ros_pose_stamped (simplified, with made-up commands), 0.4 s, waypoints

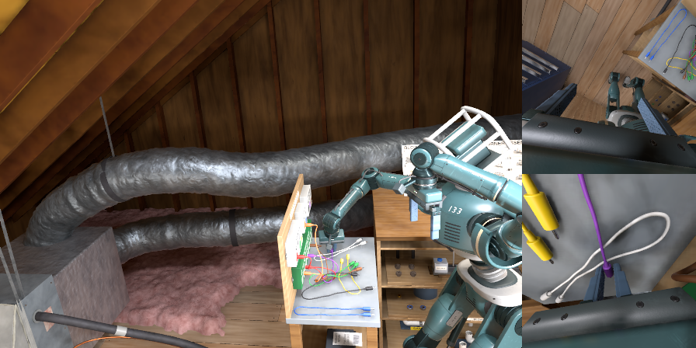R 415 -454 15, -7 -43 -90, 98 -19 1, 18. L 330 251 448, 0 0 -100, 0 -100 0, 110. Base. Camera 886 1316 1038, -10 -94 -32, -98 14 -11
right_pose: {position: {x: 0.4152, y: -0.4539, z: 0.0152}, orientation: {x: 0.751, y: 0.622, z: -0.169, w: 0.145}}
right_gripper: {position: 0.0179}
left_pose: {position: {x: 0.3303, y: 0.2509, z: 0.4484}, orientation: {x: 1.000, y: 0.000, z: 0.001, w: 0.001}}
left_gripper: {position: 0.1100}
base: {forward: 0.0000, left: 0.0000, turn_left: 0.000}

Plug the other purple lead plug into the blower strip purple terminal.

right_pose: {position: {x: 0.4162, y: -0.4519, z: 0.0132}, orientation: {x: 0.751, y: 0.622, z: -0.168, w: 0.147}}
right_gripper: {position: 0.0174}
left_pose: {position: {x: 0.3311, y: 0.2503, z: 0.4482}, orientation: {x: 1.000, y: 0.000, z: 0.000, w: 0.000}}
base: {forward: 0.0001, left: 0.0000, turn_left: 0.000}
